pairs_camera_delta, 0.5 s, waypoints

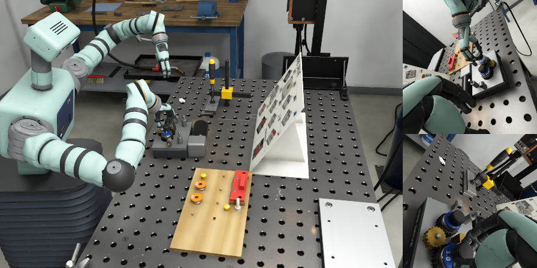R -127 -28 1334, 8 83 55, 65 -46 60, 17, tips 13 23 104, 17 54 105, 4 53 105. L -149 -243 1499, 5 83 55, -37 -50 79, 35, tips 13 -16 104, 18 -63 105, 3 -63 105. Camera 814, -5 -83 -55

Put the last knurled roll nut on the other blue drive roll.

R: position x=+1 y=+4 z=+3 rotation rx=+0.0 ry=+0.0 rz=+0.0 grip=-14 thumb thumb_x=+1 thumb_y=+18 thumb_z=-6 index index_x=-1 index_y=-11 index_z=-3 middle middle_x=+0 middle_y=-7 middle_z=-3 | L: position x=+0 y=+0 z=-1 grip=+1 thumb thumb_x=+0 thumb_y=+0 thumb_z=+0 index index_x=+0 index_y=+0 index_z=-1 middle middle_x=+0 middle_y=+0 middle_z=+0
